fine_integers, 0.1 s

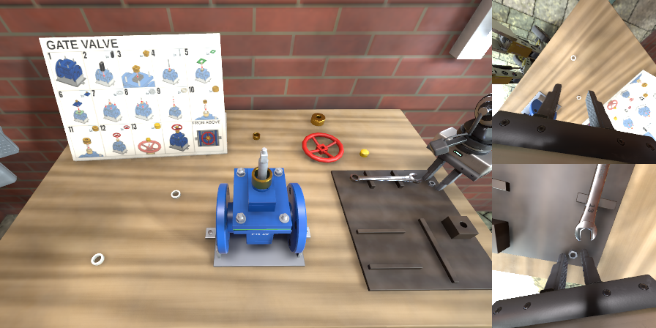R 471 -465 14, 0 0 -100, 90 43 0, 24. L 301 284 274, 0 0 -100, 87 50 0, 43. Base. Head 0 49. Camera 118 0 476, 66 0 -75, 0 -100 0
47099,-46509,1407,16785,26528,-40,2400,30132,28374,27368,15745,27172,18,4269,0,0,0,1,8492

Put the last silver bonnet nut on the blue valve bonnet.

47102,-46508,1430,16789,26522,-37,700,30112,28372,27357,15744,27173,17,4269,2,0,0,-3,8491
